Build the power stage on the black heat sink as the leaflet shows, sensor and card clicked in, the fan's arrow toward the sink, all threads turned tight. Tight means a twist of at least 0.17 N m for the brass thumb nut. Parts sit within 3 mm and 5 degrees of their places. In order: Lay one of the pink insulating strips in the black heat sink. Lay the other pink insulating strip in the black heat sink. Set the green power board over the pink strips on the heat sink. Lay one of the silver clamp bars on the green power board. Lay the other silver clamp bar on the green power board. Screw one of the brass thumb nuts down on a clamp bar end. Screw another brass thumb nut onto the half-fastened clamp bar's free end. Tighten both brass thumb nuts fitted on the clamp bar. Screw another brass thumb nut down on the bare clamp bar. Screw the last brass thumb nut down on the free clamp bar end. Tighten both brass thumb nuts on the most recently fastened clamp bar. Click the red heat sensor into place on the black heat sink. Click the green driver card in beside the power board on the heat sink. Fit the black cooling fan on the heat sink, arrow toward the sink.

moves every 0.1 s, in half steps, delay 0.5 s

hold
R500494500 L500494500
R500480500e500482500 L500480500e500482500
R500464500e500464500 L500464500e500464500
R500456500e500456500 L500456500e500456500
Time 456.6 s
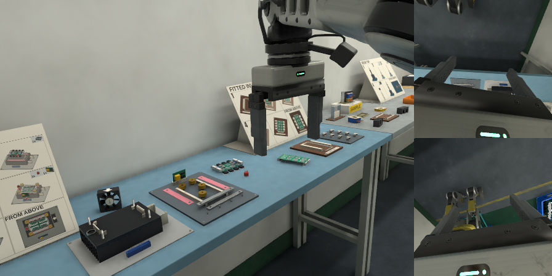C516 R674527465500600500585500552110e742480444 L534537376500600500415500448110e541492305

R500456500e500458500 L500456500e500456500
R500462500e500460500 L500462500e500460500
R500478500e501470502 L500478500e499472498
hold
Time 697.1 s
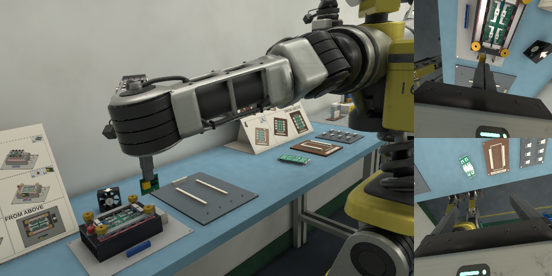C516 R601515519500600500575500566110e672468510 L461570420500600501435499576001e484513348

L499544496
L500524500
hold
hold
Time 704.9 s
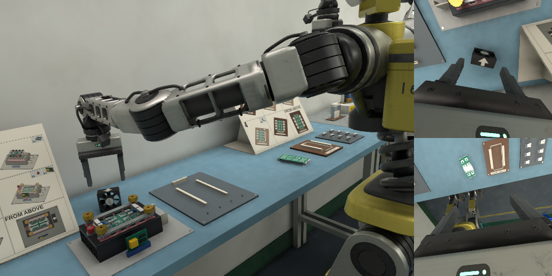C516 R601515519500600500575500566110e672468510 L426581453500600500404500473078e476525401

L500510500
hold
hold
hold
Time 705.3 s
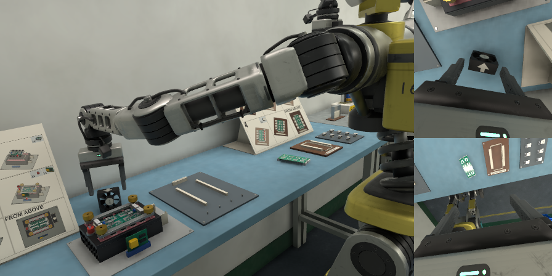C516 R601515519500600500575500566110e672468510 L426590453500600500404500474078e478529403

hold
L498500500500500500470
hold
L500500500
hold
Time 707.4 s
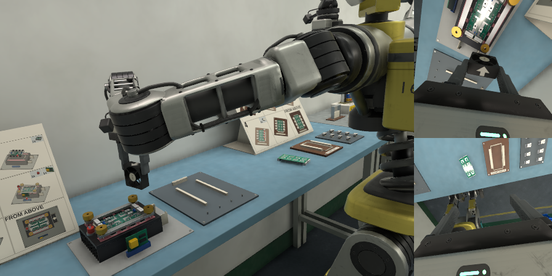C516 R601515519500600500575500566110e672468510 L456569435499600500424499565059e477521366

hold
hold
hold
L498508499
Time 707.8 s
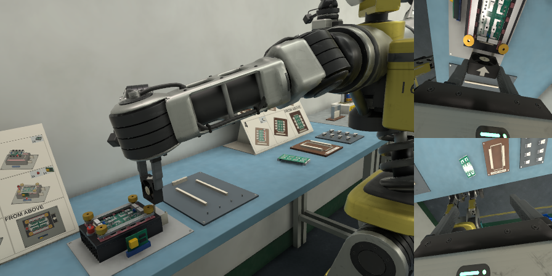C516 R601515519500600500575500566110e672468510 L462578432501600500435500576059e479522362

L498516499
L500522500
L500524500
L500526500
L500528500
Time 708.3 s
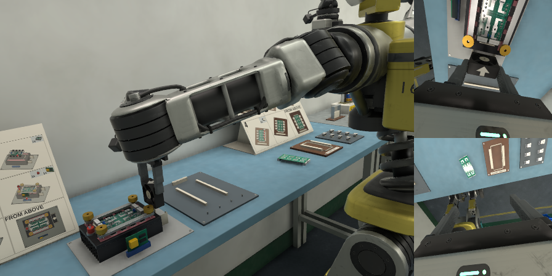C516 R601515519500600500575500566110e672468510 L462580432501600500435500576059e479522362

L500530498
L500528498
L498520500
L500512500
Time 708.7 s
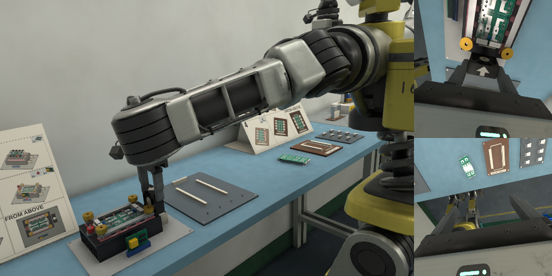C516 R601515519500600500575500566110e672468510 L462584432501600500435500576059e479523362

L500506498
hold
hold
L500500498498500500513
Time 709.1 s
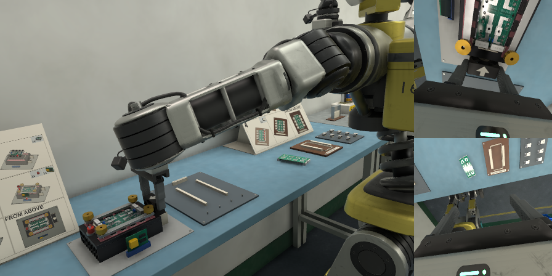C516 R601515519500600500575500566110e672468510 L462591432501600500435500576059e480526363

hold
L500500502
hold
L500488502
L500464500
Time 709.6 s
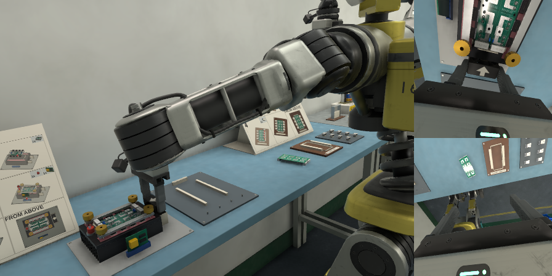C516 R601515519500600500575500566110e672468510 L462591432501600500435500576064e480526363

L500434500
L500408500
L505396503
L510392506500500500500e491468506
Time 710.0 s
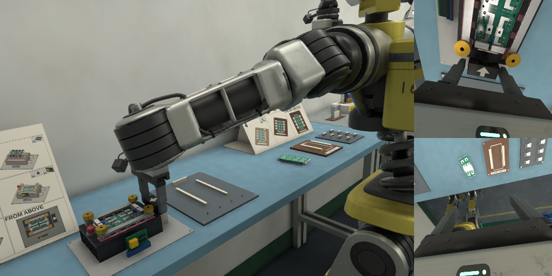C516 R601515519500600500575500566110e672468510 L462591432500600499435501576072e480526363

L519406512
L533432517
L540458519
L538478520
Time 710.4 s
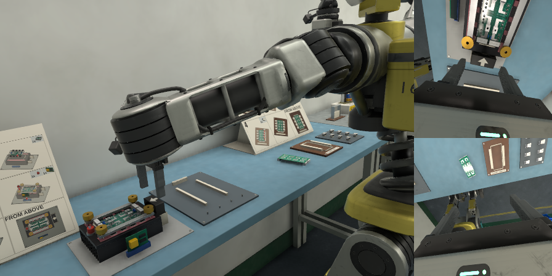C516 R601515519500600500575500566110e672468510 L462575432500600500435500576072e479521362

L527492516
hold
L502500501
hold
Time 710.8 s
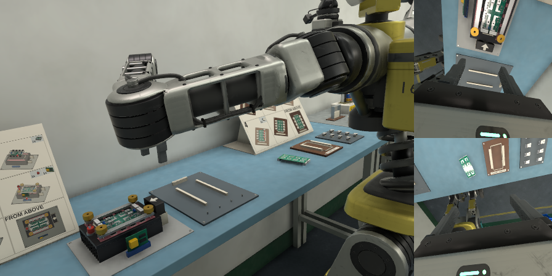C516 R601515519500600500575500566110e672468510 L467557435500600500435500576072e477517366

hold
hold
hold
hold
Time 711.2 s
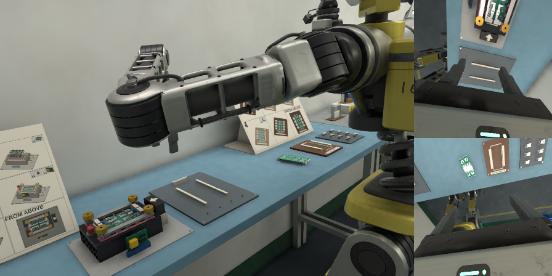C516 R601515519500600500575500566110e672468510 L472555437500600500435500576072e476518368

hold
hold
hold
hold
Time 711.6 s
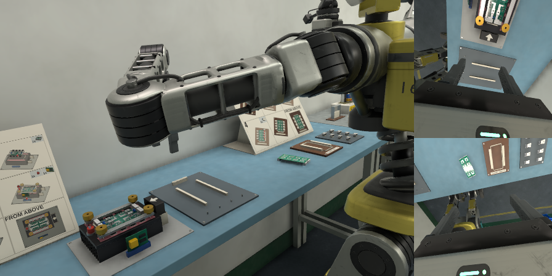C516 R601515519500600500575500566110e672468510 L472555437500600500435500576072e476518368

hold
hold
hold
hold
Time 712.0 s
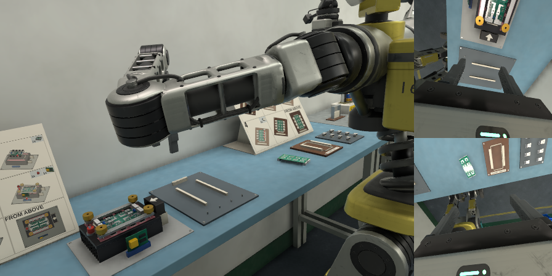C516 R601515519500600500575500566110e672468510 L472555437500600500435500576072e476518368

done
